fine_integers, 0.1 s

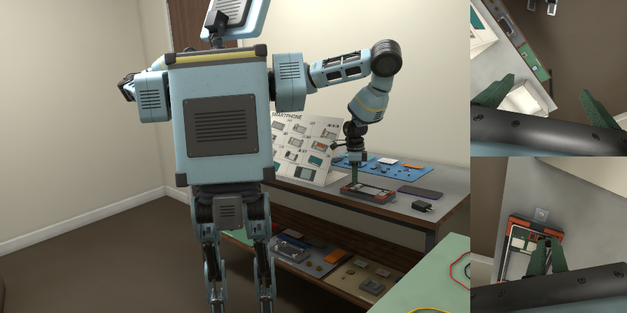R 51 -495 45, 1 0 -100, 97 -23 0, 10. L 400 163 364, 0 0 -100, 0 100 0, 110. Base. Camera -1405 -126 613, 96 7 -29, 4 -100 -9
5090,-49484,4513,-24625,-19507,-106,1016,40044,16296,36406,8,-31393,39,11000,0,0,0

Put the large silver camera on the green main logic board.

5086,-49506,4136,-24620,-19534,-105,797,40033,16310,36413,9,-31394,40,11000,1,0,0
